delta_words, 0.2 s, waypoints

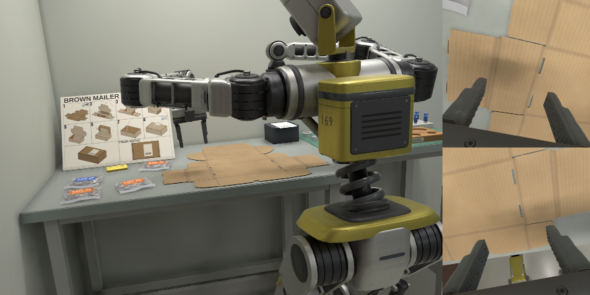R 169 208 1277, -4 100 -1, 98 4 21, 72. L -113 279 1280, 7 100 1, 98 -7 18, 72. Base. Camera 386, -2 23 97, 100 7 0

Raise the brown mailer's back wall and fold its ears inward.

R right 8 down 33 away 42 cw 1 tipleft 1 close 4 L left 4 down 13 away 24 tipaway 0 close 4 B500500500
